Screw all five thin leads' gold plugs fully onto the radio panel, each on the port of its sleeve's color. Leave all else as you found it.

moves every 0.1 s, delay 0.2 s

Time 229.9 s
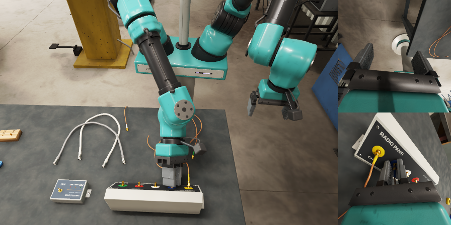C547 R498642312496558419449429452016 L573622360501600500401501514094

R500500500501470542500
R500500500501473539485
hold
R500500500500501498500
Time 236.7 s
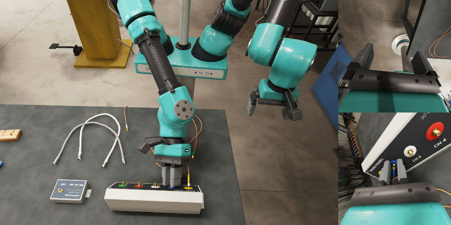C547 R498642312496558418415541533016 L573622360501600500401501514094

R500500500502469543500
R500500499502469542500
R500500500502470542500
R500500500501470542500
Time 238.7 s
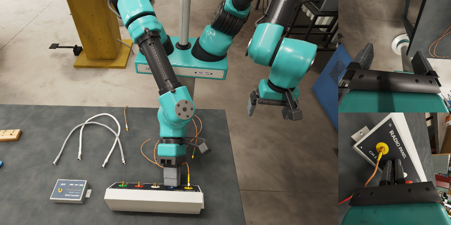C547 R498642312497557418463423448008 L573622360501600500401501514094

R499501501499531458500
R500501501498530458500
R500501501498530457500
R500501501499530457500
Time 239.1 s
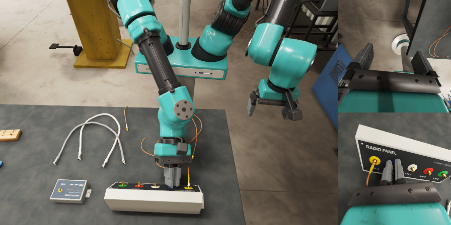C547 R498642312496558419405474486008 L573622360501600500401501514094

R500501501499530457500
R500501501499530458500
R500501501499530458500
R500501501499528461510
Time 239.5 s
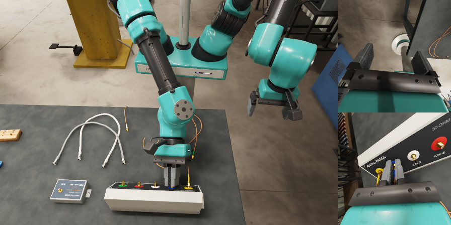C547 R498642312497558418412537530008 L573622360501600500401501514094

R500501501500515480508
R500500501500500501500
R500499500501485522500
R500500500502474536500
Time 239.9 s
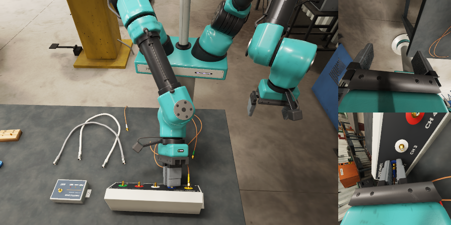C547 R498642312497558419456572553013 L573622360501600500401501514094

R500500500502470542500
R500500500501469543500
R500500500502470542500
R500500500502470542500
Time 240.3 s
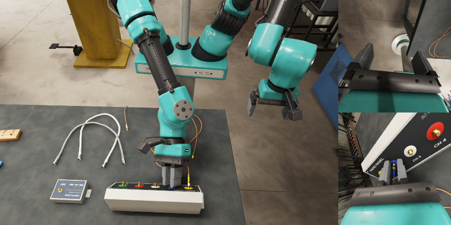C547 R497642312496558419415540533016 L573622360501600500401501514094

R500500499502470542500
R500500500502470542500
R500500500502470542500
R500500500501469542500
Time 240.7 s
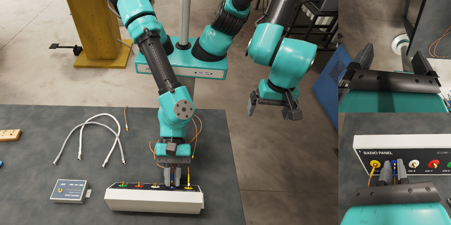C547 R498642312496558419403478489016 L573622360501600500401501514094

R500500500501469542500
R500500500502470542500
R500500500502470543500
R500500500502470542500
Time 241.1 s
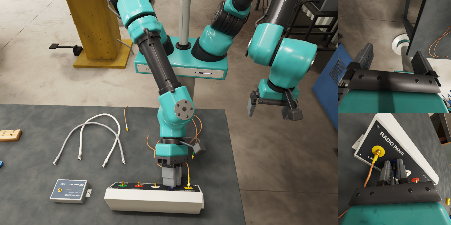C547 R498642312497558418449429452016 L573622360501600500401501514094

R500500500502470542500
R500500500501472539485
hold
R500500500500501499500
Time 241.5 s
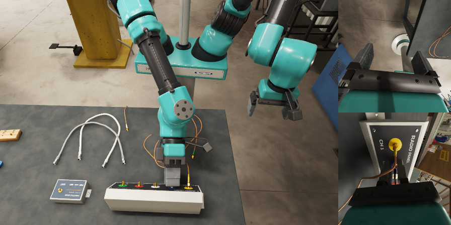C547 R498642312496558419526422443016 L573622360501600500401501514094

R500501500500516478500
R500501500499526464500
R500501500498530458500
R500501500498530457500
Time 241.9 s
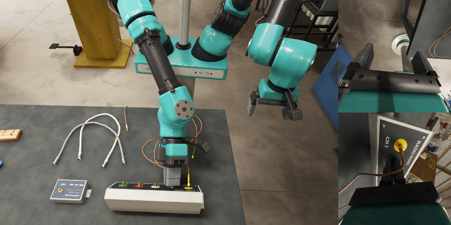C547 R498642312496558418538425446008 L573622360501600500401501514094

R500501500499530457500
R500501500499531457500
R500500500498530458500
R500500500498530458500
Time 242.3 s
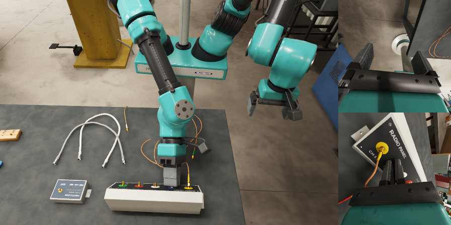C547 R498642312497558418454427450008 L573622360501600500401501514094

R500500500499530457500
R500500500499531457500
R500500500499530458500
R500500500498530458500
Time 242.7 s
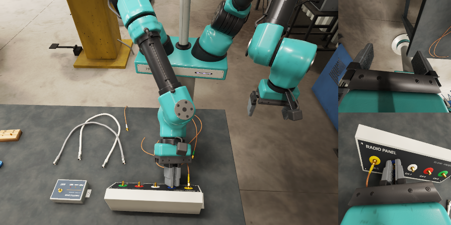C547 R498642312497558418404474486008 L573622360501600500401501514094

R500500500498530458500
R500500500499531457500
R500500500499531457500
R500500500498528460500
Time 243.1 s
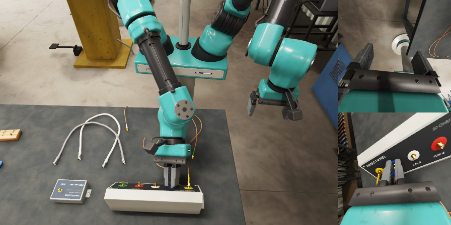C547 R498642312496558418408529525008 L573622360501600500401501514094

R500500500499517476500
R500500501500506492500
hold
hold
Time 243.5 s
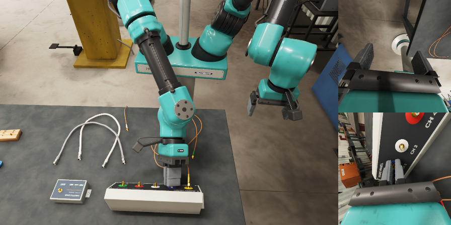C547 R498642312496558418457573553008 L573622360501600500401501514094

R500500501501497504510
R500500501501492510508
R500500501501483524500
R500500501501474536500
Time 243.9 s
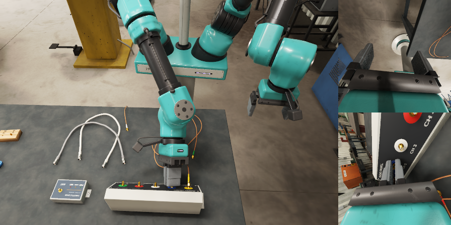C547 R498642312496558419458573554008 L573622360501600500401501514094

R500500500502471541500
R499500500502470543500
R500501500502469543500
R500500500502470542500
